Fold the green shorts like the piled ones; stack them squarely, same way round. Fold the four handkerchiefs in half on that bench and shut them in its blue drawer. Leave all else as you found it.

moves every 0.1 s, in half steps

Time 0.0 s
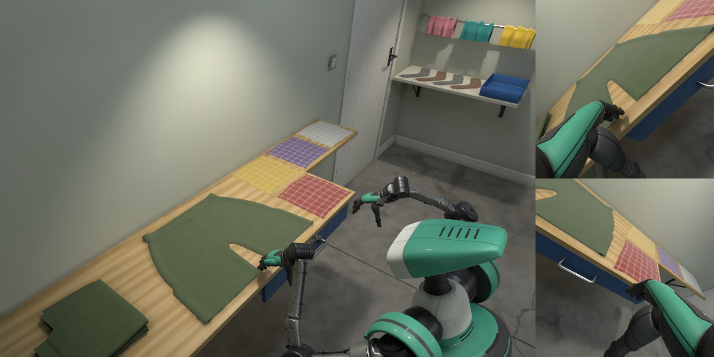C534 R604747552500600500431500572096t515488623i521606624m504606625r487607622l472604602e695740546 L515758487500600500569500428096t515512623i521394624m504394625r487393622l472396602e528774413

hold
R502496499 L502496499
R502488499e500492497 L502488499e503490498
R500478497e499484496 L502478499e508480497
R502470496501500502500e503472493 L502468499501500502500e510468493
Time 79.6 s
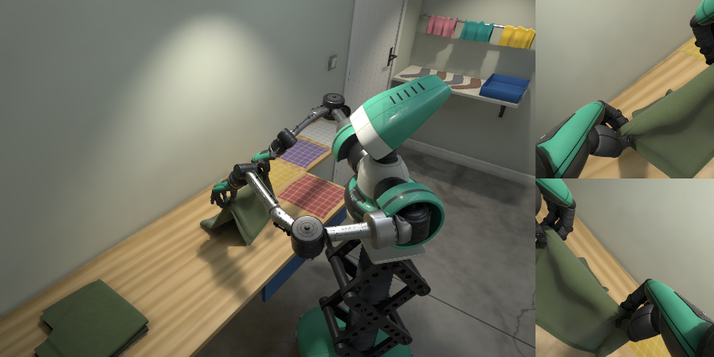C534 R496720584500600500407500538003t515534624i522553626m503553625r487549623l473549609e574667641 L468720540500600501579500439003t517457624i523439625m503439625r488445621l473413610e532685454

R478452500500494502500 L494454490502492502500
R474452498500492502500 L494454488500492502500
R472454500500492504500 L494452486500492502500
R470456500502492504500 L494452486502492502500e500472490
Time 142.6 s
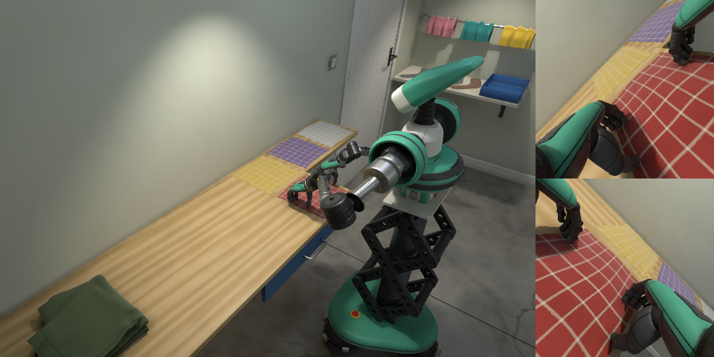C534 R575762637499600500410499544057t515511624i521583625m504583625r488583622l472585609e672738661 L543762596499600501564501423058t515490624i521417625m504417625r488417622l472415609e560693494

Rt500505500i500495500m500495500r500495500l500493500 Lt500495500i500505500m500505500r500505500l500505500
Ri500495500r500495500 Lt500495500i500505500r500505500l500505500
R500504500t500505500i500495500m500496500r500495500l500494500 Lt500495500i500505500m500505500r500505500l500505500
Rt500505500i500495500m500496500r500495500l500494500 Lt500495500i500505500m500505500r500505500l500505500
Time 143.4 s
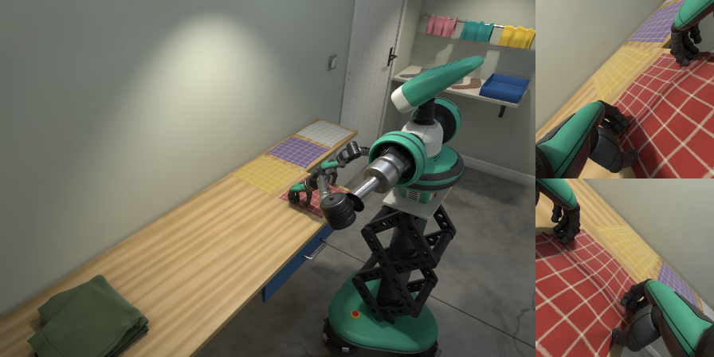C534 R575762637499600500410499544040t514518624i521573625m504573625r488569622l472569609e672738661 L543762596500600501564501423039t515482624i521428625m504429625r488429622l472428609e560693494

Rt501505500i500495500m500496500r500494500l500495500 Li500505500m500505500r500505500l500505500
Ri500495500m500496500r500494500l500495500 Lt500495500i500505500m500505500r500505500l501505500
R501504501t501505500i500494500m500496500r500494500l500495500 Lt500495500i500506500m500505500r500505500l501505500
Rt500505500i500494500m500496500r500494500l500495500 Lt500495500i500506500m500505500r500505500l500505500
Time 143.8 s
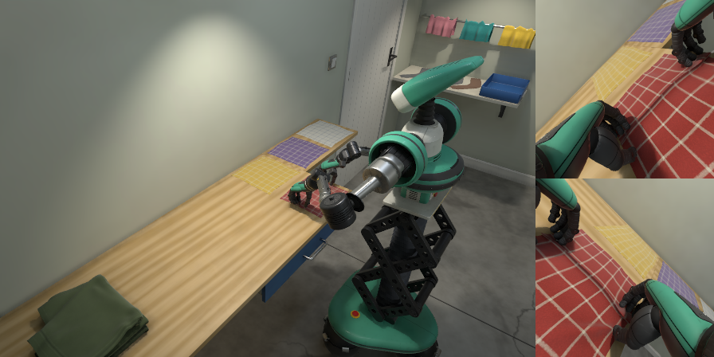C534 R575762637499600500410499544030t515523624i522568626m504568625r488562622l472563609e672738661 L543762597500600501564501423029t515478624i521433626m504435625r488436622l473434609e560693494

R501506501t500505500i499494499m500496500r500494500l500496500 Lt500495500i500506500m500505500r500505500l500505500
Rt500505500i499493499m500496500r500494500l500496500 L500504497t500495500i500506500m500505500r500505500l500505500
Rt500505500m500496500r500494499l500495500 Lt500494500i500507500m500505500r500505500l500505500
Rt500505500i500496500m500496500r500494499 L499506499t500494500i500507500m500505500r500505500l500505500
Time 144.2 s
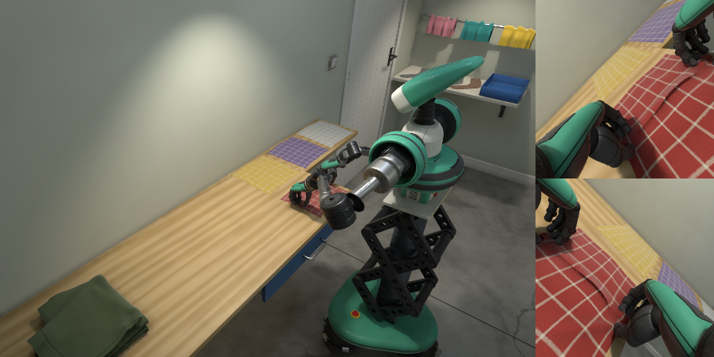C534 R575762637500600500410500544020t515527624i521561625m504563625r488554622l472557609e672738661 L543762596500600501564501423016t515471625i521439626m504441625r488442622l472441609e560693494

Rt500506500i500497500m500496500r500494500l501495500 Lt500494500i500507500m500505500r500505500l500505500
R499504501t500506500i500497500m500496500l501495500 Lt500494500i500507499m500505500r500505500l500505500
Rt500506500i500496500m500496500r500495500l500495500 Lt500494500i500508499m500505500r500506500l500505500
Rt500507499m500496500l500495500 Lt500494500i500507499m500505500r500506500l500505500
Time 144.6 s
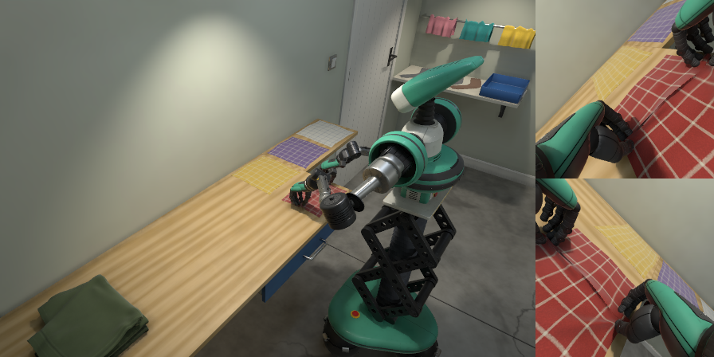C534 R575762637500600500410500544011t515532625i521557625m504558625r488548622l472551609e672738661 L543762596500600501564501423003t515465625i521447626m504447625r488449622l472447609e560693494

Rt500507499i500496500m500495500 Lt500494500i500506499m500505500r500505500l500505500
Rt500507500i500496500m500495500 Lt500493500i499505499m500505500
R500506503i500496500m500495500 Lt501490497i499506498m500502499
Rt500506500i500495500m500495500 L499506498t503473489i498515493m501507496
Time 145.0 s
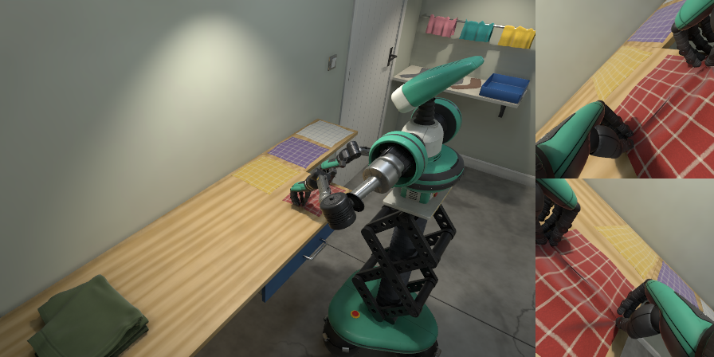C534 R575762637499600500410499544003t515536625i521554626m504554626r488547622l472549609e672738661 L543761596500600500564500423000t515464626i521449626m504450626r488453622l472451609e560693494

Rt500503499i500494499m500494499 L499506499t505460479i497523489m501512493
Ri500494499m500496499 Lt506457476i496525487m501513493
R501506502t500512496i500495498m500497498
Rt502528489i499489495m500493496
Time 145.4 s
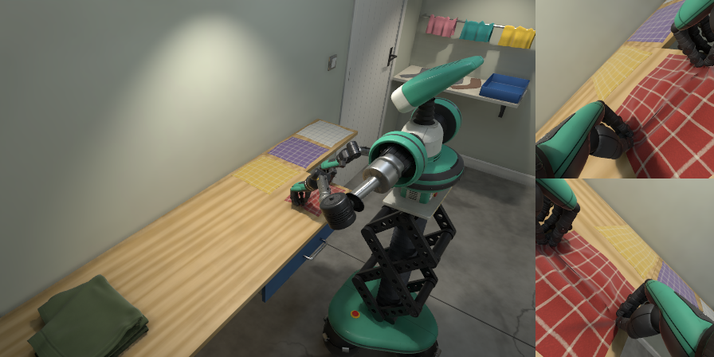C534 R575762637499600500410500544000t516539624i521548625m504552626r488547622l472549609e672738661 L543762596500600501564500423000t515462625i522449626m506451626r488453622l472451609e560693494

Rt504540480i498483491m501490494
Rt505540478i498481490m501488494
hold
hold
L499506499
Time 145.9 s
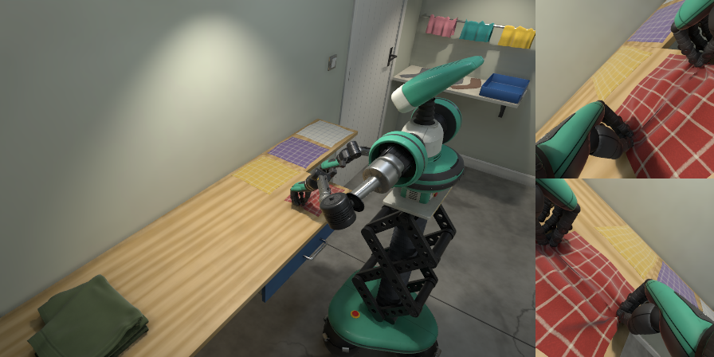C534 R575762637499600500410499544000t514547623i521551625m505551625r488547622l472549609e672738661 L543762596500600501564500423000t515462625i522449626m506451626r488453622l472451609e560693494

Ri498478489
Rm500489494
hold
hold
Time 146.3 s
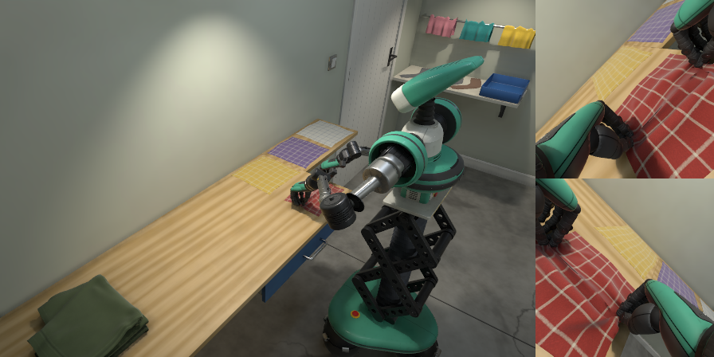C534 R575762636499600500410499544000t513547623i521550625m504551625r488547622l472549609e672738661 L543762596500600501564501423000t515462625i522449626m506451626r488453622l472451609e560693494

Rt507533480
hold
R501506504
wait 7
L499504499
hold
L497506500
hold
hold
hold
R501500504 L499500498
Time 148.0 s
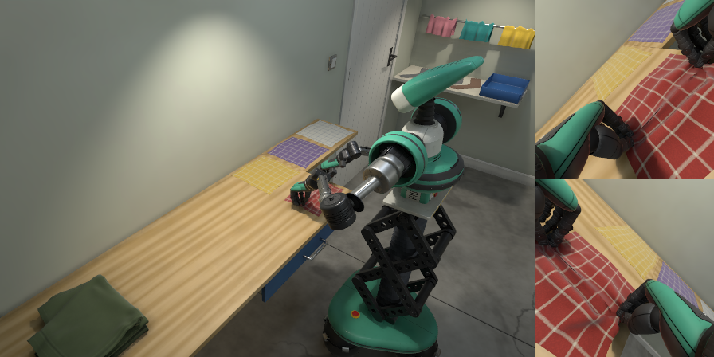C534 R575762636499600500410499544000t513547622i521550625m503551625r488547622l472549609e672738661 L543761596500600501564500423000t515462625i522449626m506451626r488453622l472451609e560693494

R501494504 L499492499
R500482503 L497482500
R500472503 L497470500
R500464503501502499500 L497462500
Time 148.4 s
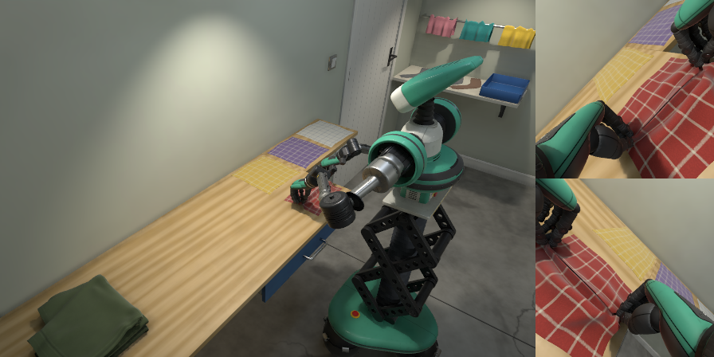C534 R575758637500600500410500544000t513547622i521550625m503551625r488547622l472549609e670738661 L543757597500600500564500423000t515462625i522449626m506451626r488453622l472451609e560692493

R499460501 L497460500
R497458500 L497460500
R497460503 L494460500
R497462503 L493460501
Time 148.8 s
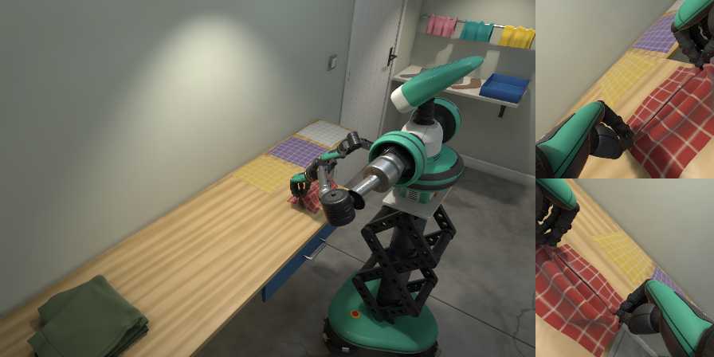C534 R574749637500600500410500545000t513547622i521550625m503551625r488547622l472549609e666737661 L542749597500600500564500423000t515462625i522449626m506451626r488453622l472451609e560689493

R497462503 L496460501
R496460504501500501500 L494458502501500501500
R491460505503500503500 L491458505503500503500
R488458508502500506500 L487458506504500504500
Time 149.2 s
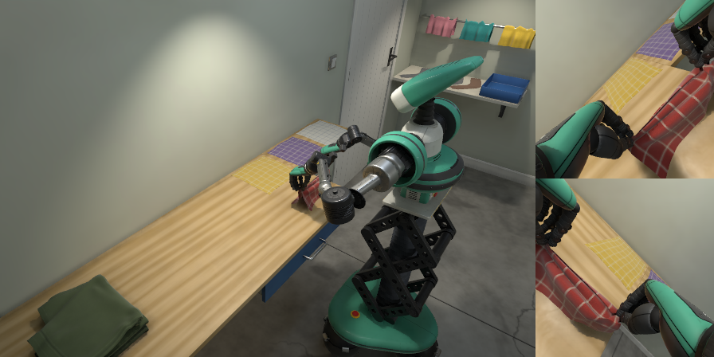C534 R573741638498600501411498545000t513547622i521550625m503551625r488547622l472549609e662735661 L541741598499600502564502423000t515462625i522449626m506451626r488453622l472451609e559686492

R485460510502500506500 L484460509504500504500
R482462513502500506500 L482462510504500504500
R481464514504500504500 L481464514504500504500
R479470516504498507500 L479470513507500505500
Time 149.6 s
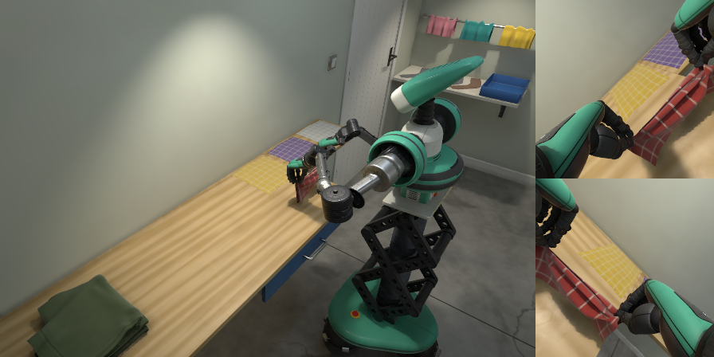C534 R569733640494600503411493544000t513547622i521550625m503551625r488547622l472549609e657733662 L537733600495600505564507424000t515462625i522449626m506451626r488453622l472451609e559686493

R478476514504498507500 L478476514507500505500
R476482516502500506500e488486511 L478482514504500504500
R475486517502500506500 L476486516504498504500
R473492518502500506500 L472490517507498505500
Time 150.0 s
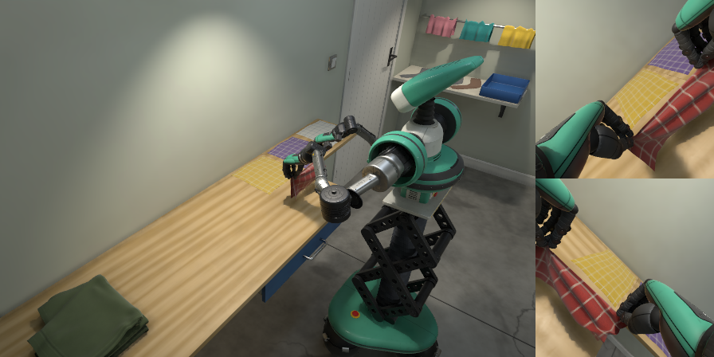C534 R564730643490599505411489544000t513548622i521550625m503550625r488547622l472549609e655730664 L533730603493599508564511424000t515462625i522449626m506451626r488453622l472451609e558687495

R472492519504500507500 L471490518507500505500
R469492522504500507500 L469490519505500506500
R466492522504498507500 L468492521505500506500
R468494521502498506500 L469496519
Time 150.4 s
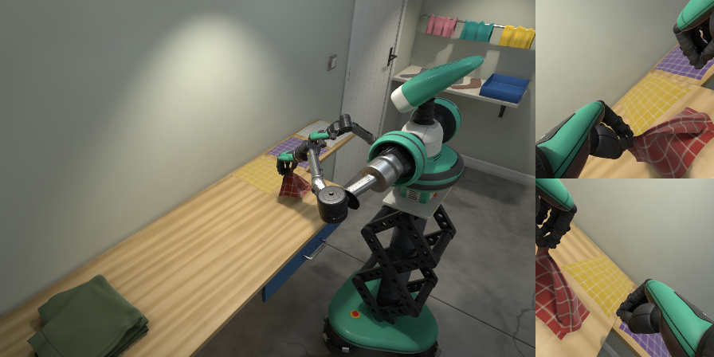C534 R557729648486599507411484543000t513549622i521550625m503550625r488547622l472549609e653729665 L526728607489599512564516425000t515462625i522449626m506451626r488453622l472451609e556690497

R472496519501500504500 L473498518505500503500
R478498514501500504500t505517491i498487494m501494497r500504500l500504500 L479498516
R484498509 L485498510503498503500
Rt505518492 L493498504
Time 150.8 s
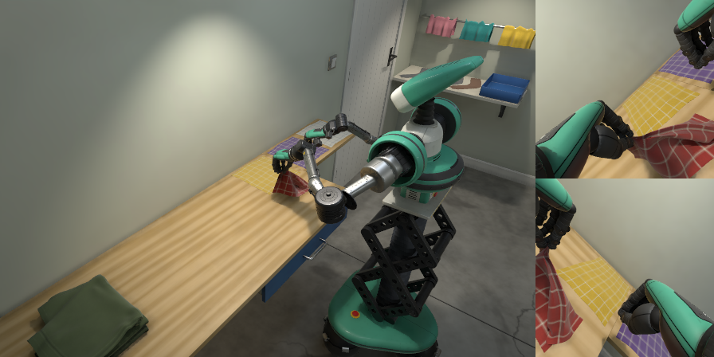C534 R552728651483598508411482542000t512548622i517553626m503550625r488550621l472552609e651727665 L521728610487598514564519426000t515462625i522449626m506451626r488453622l472451609e555692500

R499498501501500501500t506518491i502485494
Rt505513493i503488495m501496498 L500500500
Rt503505497i503492498m501498500
Rt502499499i500496499m500499500
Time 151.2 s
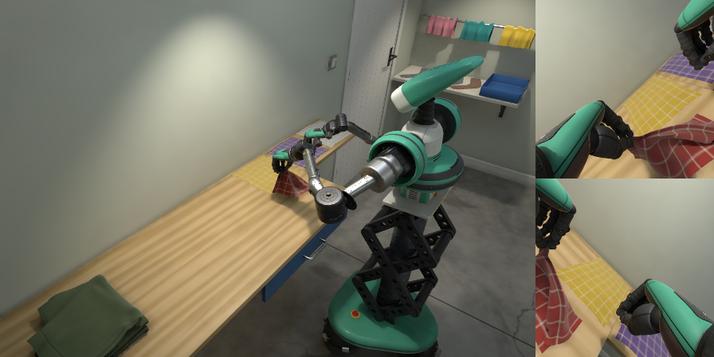C534 R552728651483598509411481542000t513547622i522552626m503550625r488550622l472552609e651727665 L521728610487598514564519426000t515462625i522449626m506451626r488453622l472451609e555693500

Rt501497500i500498499m500501500
Ri500499500m500501500
hold
R501500499t501500500i501502501r500501500l500501500
R502504496497502500500t501493501i501508502m499506501r499507501l499507501
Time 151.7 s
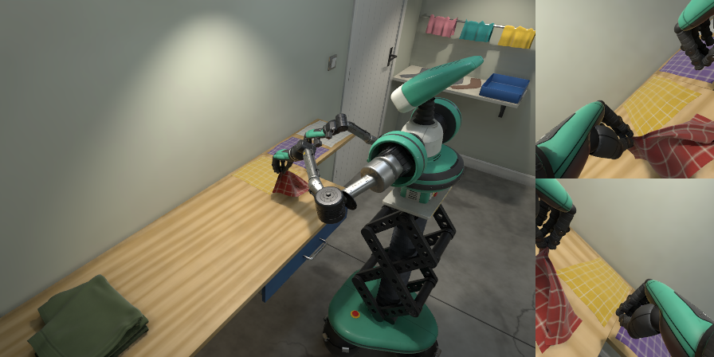C534 R552728651483598509411481542000t513544622i523551626m503551626r488551622l472553609e651727665 L521728610487598514564519426000t515462625i522449626m506451626r488453622l472451609e555693500

R501508492494504500500t500480502i501519503m499514502r500514501l498515502
R502510487492506499500t500472501i501526500m500525501r500525501l500523500e499502499
R503514482492508499500i500520500m501518500r500519499l500517500e500500503
R503520479489510499500t501488500i498514499m501513499l501509499e501498504
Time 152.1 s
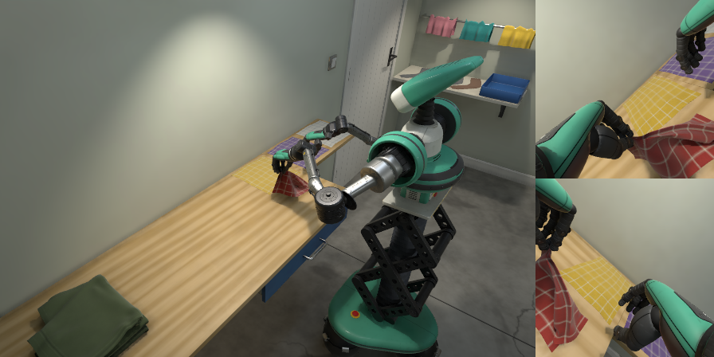C534 R553730649483598505413483546034t513522624i524572628m502570627r487570623l471572610e651728665 L521728610487598514564519426000t515462625i522449626m506451626r488453622l472451609e555693500

R501522477486512499500i498504499m501505499r500505499l501506499e502504496
R501524477486512499500t501499500e501508489
R501524477486512499500e502506493
R501526477486512499500i500499499e501500501
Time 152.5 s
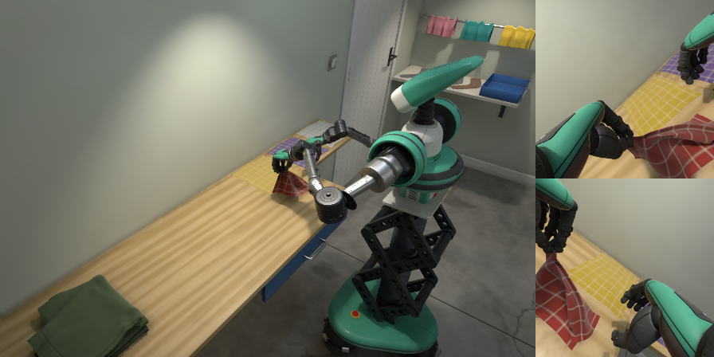C534 R553735643484599496417489555048t514515624i522579626m504578626r487578621l472580609e651729663 L521728610487598514564519426000t515462625i522449626m506451626r488453622l472451609e555693500

R501526480486512499500t501501501i499499499m500500499e501504499
R500526482486512499500e502510487
R498526480483512499500
R497526481486512499500
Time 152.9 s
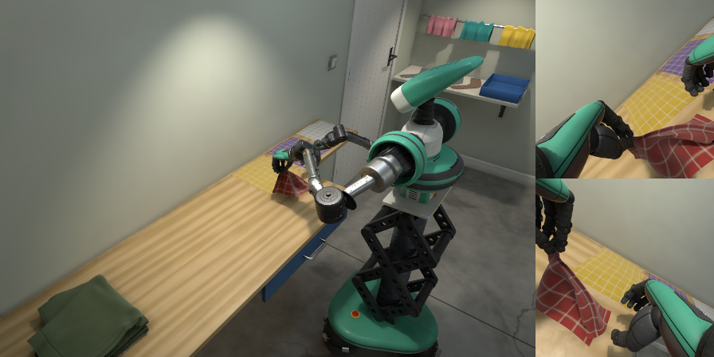C534 R553740640484598488422495562047t515515624i521578626m504578625r487578621l472580609e651730661 L521728610487598514564519426000t515462625i522449626m506451626r488453622l472451609e555693500

R495528483489510499500
R495528483492506499500
R494528484
R493528483
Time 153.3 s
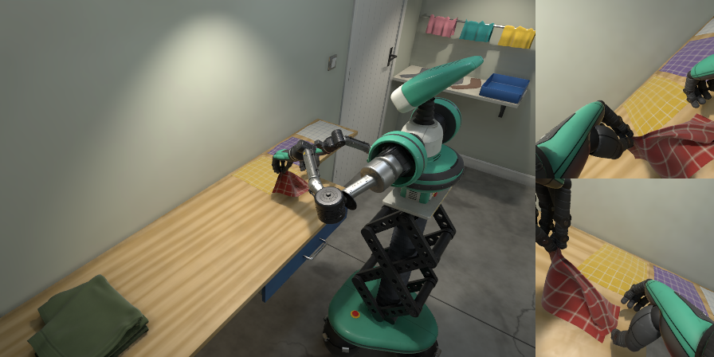C534 R552747635483597481426500567047t515516625i521578625m504578625r487578621l472580609e652733658 L521728610487598514564519426000t515462625i522449626m506451626r488453622l472451609e555693500

R493528483
R492526485
R495524488
R496518493
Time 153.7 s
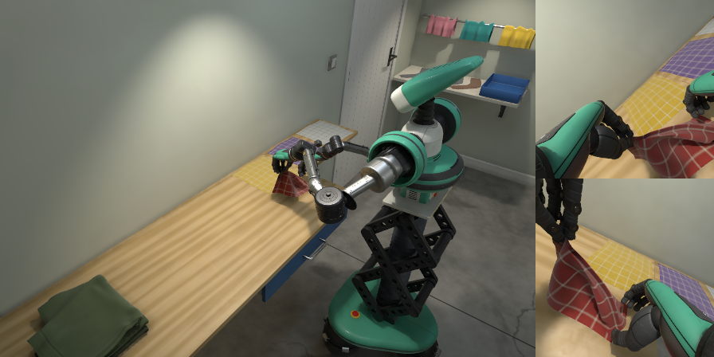C534 R550752632484597481426500567047t515516625i521578625m504578625r487578621l472580609e652734656 L521728610487598514564519426000t515462625i522449626m506451626r488453622l472451609e555693500

R498512494
R497506497
hold
hold
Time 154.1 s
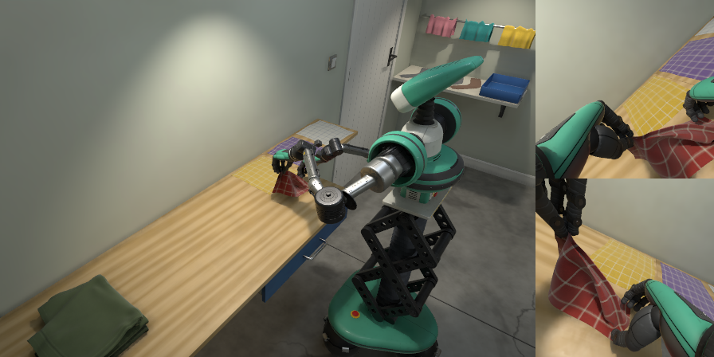C534 R550754631483597481426500567047t515516625i521578625m504578625r487578621l472580609e652734655 L521728610487598514564519426000t515462625i522449626m506451626r488453622l472451609e555693500

hold
R500500500
R499504499
R497508497
R499510496
R498512494
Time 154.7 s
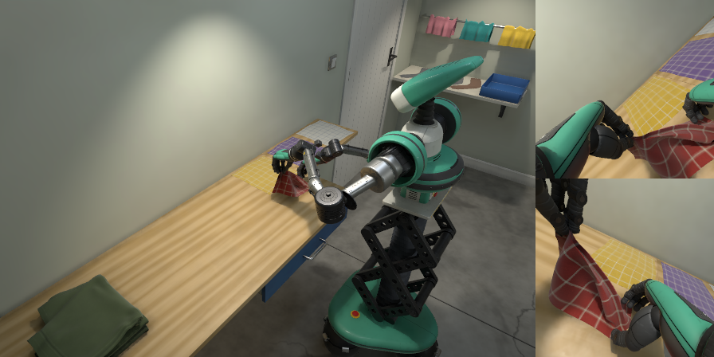C534 R549755631483597481426500567047t515516625i521578625m504578625r487578621l472580609e652734654 L521728610487598514564519426000t515462625i522449626m506451626r488453622l472451609e555693500

R495514494
R495514494
R496512496
R497508497
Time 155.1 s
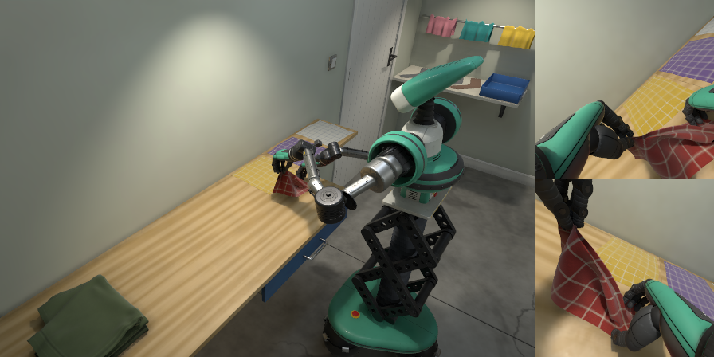C534 R548759630484597481426500567047t515516625i521578625m504578625r487578621l472580609e652735653 L521728610487598514564519426000t515462625i522449626m506451626r488453622l472451609e555693500

R499506499
hold
hold
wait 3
Rt500505500i500495500m500496500r500495500l500495500
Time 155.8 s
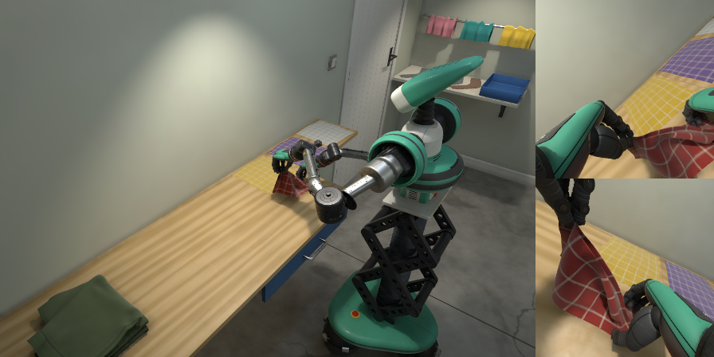C534 R548759629483597481426500567047t515516625i521578625m504578625r487578621l472580609e652735653 L521728610487598514564519426000t515462625i522449626m506451626r488453622l472451609e555693500

hold
Rt500505500i500495500m500496500r500495500l500495500
Rt500505500i500495500m500496500r500495500l500495500
Rt500505500i500495500m500496500r500495500l500495500
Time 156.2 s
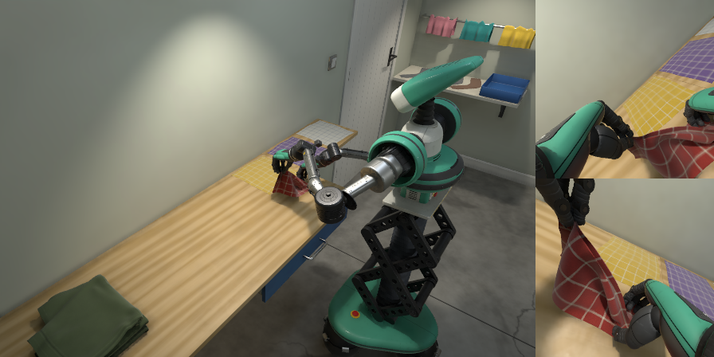C534 R548759629483597481426500567036t515522625i521572626m504573625r487572622l472574609e652735653 L521728610487598514564519426000t515462625i522449626m506451626r488453622l472451609e555693500

Rt500505500i500495500m500496500r500495500l500495500
Rt500505500i500494500m500496501r500495500l500495500
Rt500505500i500494500m500496501r500495500l500495500
Rt500505500i500494500m500495500r500495500l500495500
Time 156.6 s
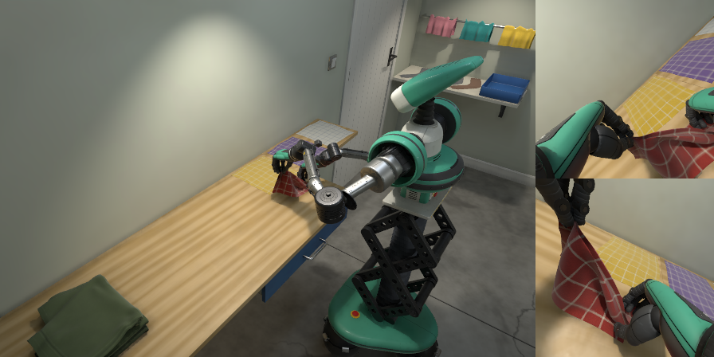C534 R548759629483597481426500567023t515528625i521564626m504568626r487565622l472567609e652735653 L521728610487598514564519426000t515462625i522449626m506451626r488453622l472451609e555693500

Rt500505500i500494500m500494500r500495500l500495500
Rt499505500i500494500m500494500r500495500l500495500
Rt499505500i500494500m500494500r500495500l500495500
Rt500505500i500494500m500494500r500495500l501495500
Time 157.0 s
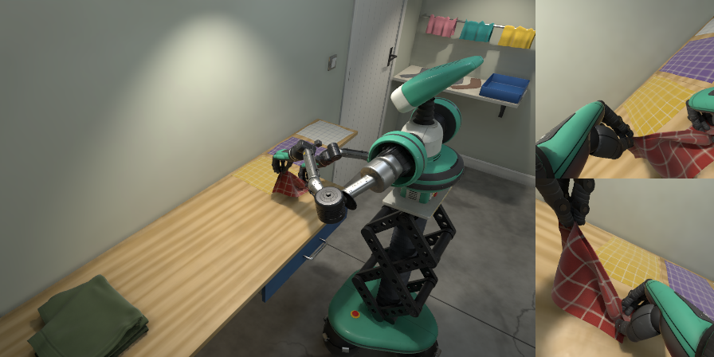C534 R548759629483597481426500567010t515534625i521557626m504560626r487559622l472561609e652735653 L521728610487598514564519426000t515462625i522449626m506451626r488453622l472451609e555693500

Rt500506500i500494500m500494500r500495500l501495500
Rt500506499i500493499m500494499r500495500l500495500
Rt500506499i500493498m500494499r500495500l500495500
Rt500506500m500494500r500495500l500495500
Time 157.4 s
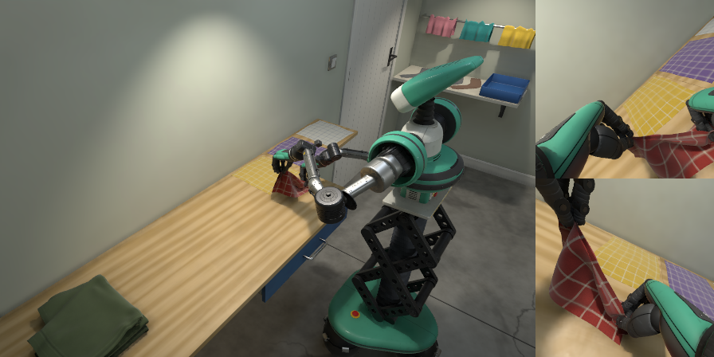C534 R548759629483597481426500567000t515538625i521552626m504553625r487553622l472555609e652735653 L521728610487598514564519426000t515462625i522449626m506451626r488453622l472451609e555693500

Rm500495500r500495500l500495500
Rt500504499i500497499r500495500l500496500
Rt502519492i499490496m501495497
Rt504534484i498482492m501491495
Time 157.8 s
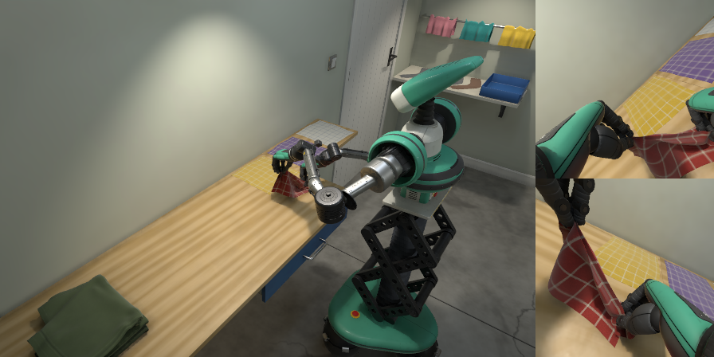C534 R548759629483597481426500567000t515539625i521551626m504550626r487547622l472549609e652735653 L521728610487598514564519426000t515462625i522449626m506451626r488453622l472451609e555693500

Rt506543475i497476488m501488493
Rt506542476
hold
Rm497489493
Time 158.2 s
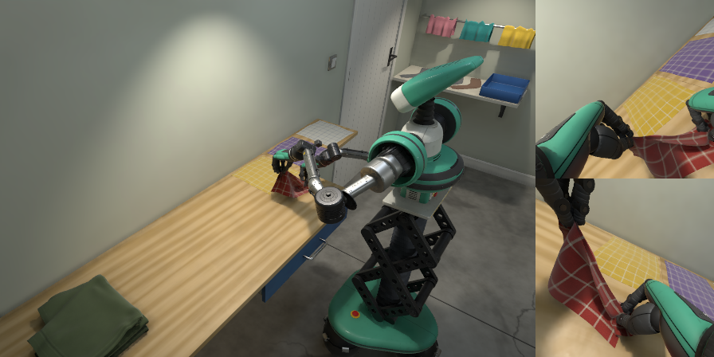C534 R548759629483597481426500567000t516541625i522550626m509550626r487547622l472549609e652735653 L521728610487598514564519426000t515462625i522449626m506451626r488453622l472451609e555693500

hold
hold
hold
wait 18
R501496501
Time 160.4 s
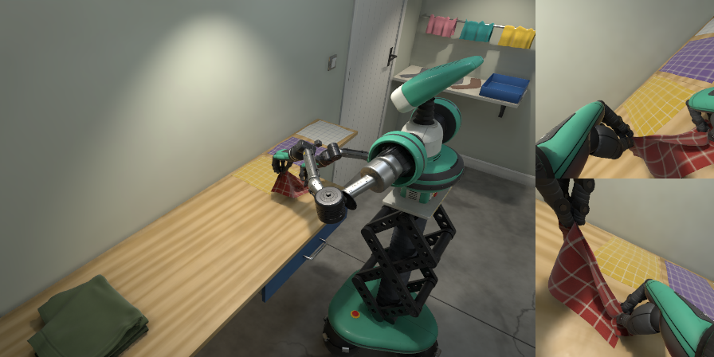C534 R548759629483597481426500567000t516541625i522550626m508550626r487547622l472549609e652735653 L521728610487598514564519426000t515462625i522449626m506451626r488453622l472451609e555693500

R502492506
R502486509501498501500
R503482513
R503478516500498500500
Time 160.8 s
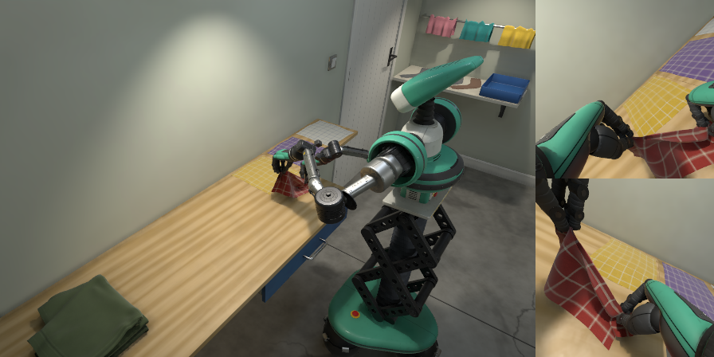C534 R549756632483597482425499566000t516541625i522550626m508550626r487547622l472549609e652735654 L521728610487598514564519426000t515462625i522449626m506451626r488453622l472451609e555693500

R503474516500496500500e497490518
R503472516500496500500
R505474517501496499500
R503474519
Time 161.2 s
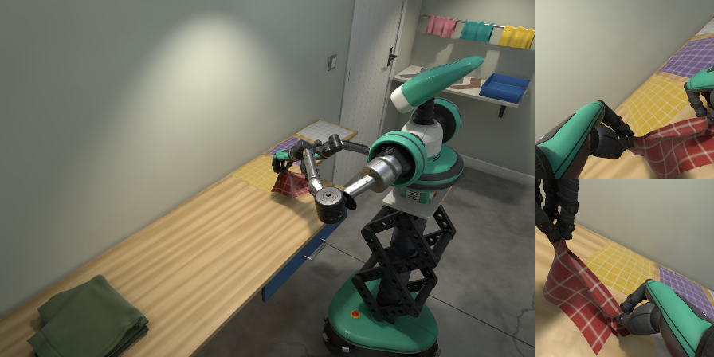C534 R549751635484597482423499564000t516541625i522550626m508550626r487547622l472549609e652733658 L521728610487598514564519426000t515462625i522449626m506451626r488453622l472451609e555693500

R502472517501496501500
R502472517503496503500
R502474517505496503500
R502474517507498502500
